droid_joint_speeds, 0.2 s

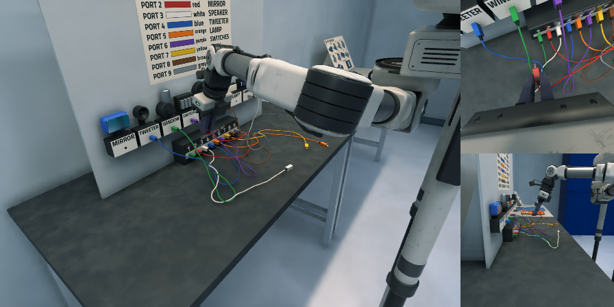R joints -88 105 81 116 -99 -71 -26, 699 190 186, 37 -4 -93, -8 -100 1, 12. Torso joints 645. Base. Camera 159 731 497, 57 -68 -47, -78 -62 -4

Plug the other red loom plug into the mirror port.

[-0.01, -0.04, 0.04, -0.19, 0.01, -0.03, 0.11, 1.00, 0.001, 0.000, 0.000, 0.00]
